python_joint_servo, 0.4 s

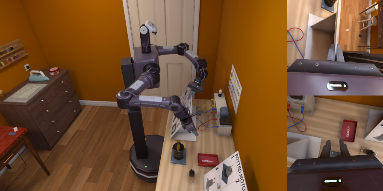R joints 91 131 -97 124 -57 0 -98, 303 -520 204, 47 0 -88, 0 -100 0, 26. L joints 91 -4 -95 75 -62 40 -99, 342 -204 242, -54 -41 -74, -84 23 49, 3. Torso joints 829. Base. Camera 29 -1349 1095, -3 83 -56, 99 -4 -11
right.servo_j([1.580, 2.286, -1.695, 2.166, -0.992, -0.006, -1.715])
right.gripper.move(0.026)
left.servo_j([1.585, -0.064, -1.666, 1.310, -1.089, 0.691, -1.730])
left.gripper.move(0.003)
torso.move(0.829)
base.move(0.000, 0.000, 0.000)

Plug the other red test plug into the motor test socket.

right.servo_j([1.579, 2.285, -1.695, 2.170, -0.992, -0.008, -1.711])
left.servo_j([1.582, -0.066, -1.671, 1.300, -1.091, 0.702, -1.736])
left.gripper.move(0.034)
